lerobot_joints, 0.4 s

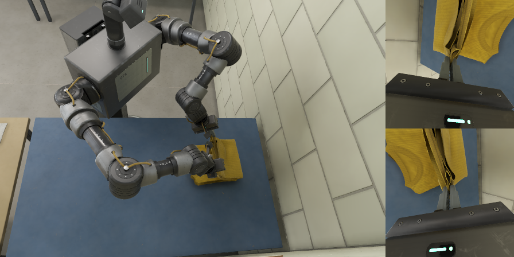R joints 102 21 -106 89 -47 4 28, 639 -48 996, 29 45 -85, 64 57 52, 4. L joints 119 -5 -121 111 -74 -5 151, 527 78 996, 48 24 -85, -64 -57 -52, 4. Torso joints 725. Base. Camera 628 -499 2075, -16 45 -88, 80 58 15
{"right_j1.pos": 102.1, "right_j2.pos": 20.9, "right_j3.pos": -106.3, "right_j4.pos": 89.1, "right_j5.pos": -46.7, "right_j6.pos": 4.1, "right_j7.pos": 28.1, "right_grip.pos": 4, "left_j1.pos": 119.0, "left_j2.pos": -5.4, "left_j3.pos": -120.6, "left_j4.pos": 111.2, "left_j5.pos": -73.9, "left_j6.pos": -5.2, "left_j7.pos": 151.2, "left_grip.pos": 4, "t1.pos": 724.6, "forward.pos": 0.0, "left.pos": 0.0, "turn_left.pos": 0.0}

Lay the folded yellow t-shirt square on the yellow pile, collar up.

{"right_j1.pos": 98.4, "right_j2.pos": 25.3, "right_j3.pos": -107.0, "right_j4.pos": 95.3, "right_j5.pos": -43.7, "right_j6.pos": -1.8, "right_j7.pos": 27.0, "right_grip.pos": 4, "left_j1.pos": 114.9, "left_j2.pos": -10.7, "left_j3.pos": -121.7, "left_j4.pos": 111.3, "left_j5.pos": -75.4, "left_j6.pos": -8.2, "left_j7.pos": 157.6, "left_grip.pos": 0, "t1.pos": 724.6, "forward.pos": 0.0, "left.pos": 0.0, "turn_left.pos": 0.0}
